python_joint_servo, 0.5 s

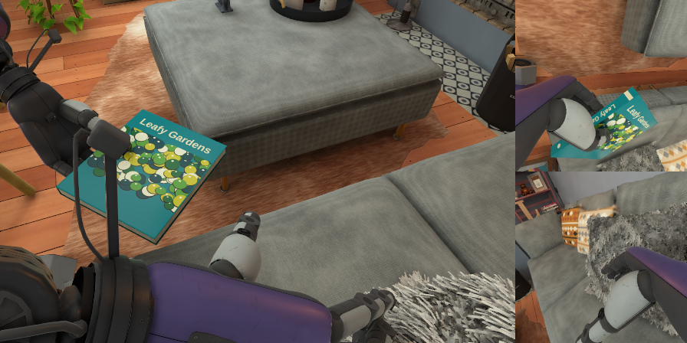R joints 51 21 -52 110 -2 -77 120, 897 -49 636, 50 60 -62, 73 -68 -7, 168, tips 26 -19 216, 37 182 218, 7 183 219, -22 184 213, -49 181 180. L joints 26 76 -67 134 -16 -30 -110, 580 324 502, 82 -57 -4, 3 -3 100, 20, tips 27 -59 218, 37 -105 218, 7 -105 218, -22 -105 212, -48 -107 191. Torso joints 197. Camera 795 -241 1057, 10 65 -76, 99 -13 2
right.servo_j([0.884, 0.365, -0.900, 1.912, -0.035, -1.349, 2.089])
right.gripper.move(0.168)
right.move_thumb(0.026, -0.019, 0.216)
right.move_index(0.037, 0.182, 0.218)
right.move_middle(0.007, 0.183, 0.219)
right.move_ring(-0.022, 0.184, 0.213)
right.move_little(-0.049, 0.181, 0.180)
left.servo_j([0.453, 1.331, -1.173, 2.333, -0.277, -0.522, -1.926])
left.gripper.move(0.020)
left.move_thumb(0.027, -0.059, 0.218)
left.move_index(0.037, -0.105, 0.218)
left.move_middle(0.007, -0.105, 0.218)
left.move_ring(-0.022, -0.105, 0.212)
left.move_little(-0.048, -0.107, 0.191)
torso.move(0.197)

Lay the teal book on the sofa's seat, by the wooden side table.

right.servo_j([0.883, 0.366, -0.899, 1.913, -0.035, -1.347, 2.089])
left.servo_j([0.742, 1.209, -1.404, 2.282, 0.073, -0.412, -2.372])
left.gripper.move(0.005)
left.move_thumb(0.028, -0.089, 0.207)
left.move_index(0.036, -0.091, 0.214)
left.move_middle(0.007, -0.098, 0.216)
left.move_ring(-0.021, -0.103, 0.212)
left.move_little(-0.047, -0.106, 0.190)
